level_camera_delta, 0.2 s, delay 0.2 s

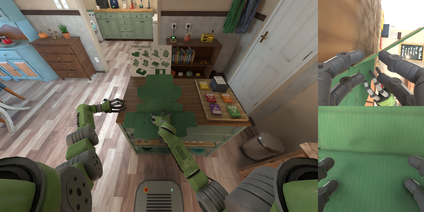R 11 648 447, -13 58 80, 99 1 15, 100, tips 18 -58 147, 18 58 146, -18 58 146, -18 -58 146. L -265 614 523, 91 20 37, 18 -98 7, 18, tips 18 17 147, 18 -17 147, -18 -17 146, -18 17 147. Base. Head 0 50. Camera 1581, 0 77 64, 100 0 0

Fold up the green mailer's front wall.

R490501506474504498499t500500500i500500500m500500500r500500500 L526503404499509499500t500501500i500499500m500499500r500501500 B500500500 E500500
